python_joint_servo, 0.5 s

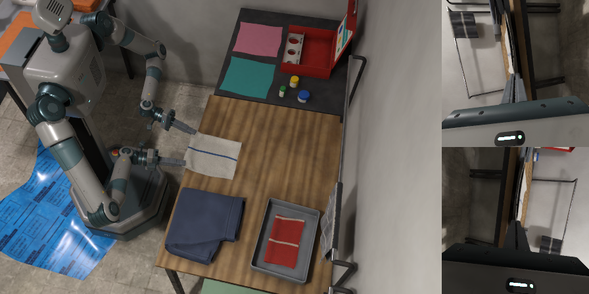R joints 43 36 -112 122 -48 -87 17, 503 -98 825, 95 21 -24, 25 0 97, 3. L joints 21 36 -83 120 -52 -71 1, 505 81 824, 95 -20 -24, -24 0 -97, 3. Torso joints 759. Base. Camera 920 -982 2436, -14 53 -84, 98 22 -2
right.servo_j([0.744, 0.629, -1.948, 2.122, -0.832, -1.510, 0.291])
right.gripper.move(0.003)
left.servo_j([0.361, 0.626, -1.455, 2.103, -0.907, -1.232, 0.018])
left.gripper.move(0.003)
torso.move(0.759)
base.move(0.000, 0.000, 0.000)

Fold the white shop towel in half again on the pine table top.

right.servo_j([0.920, 0.680, -1.814, 2.342, -0.210, -1.471, 0.174])
right.gripper.move(0.000)
left.servo_j([0.532, 0.633, -1.343, 2.321, -0.225, -1.414, -0.207])
left.gripper.move(0.000)
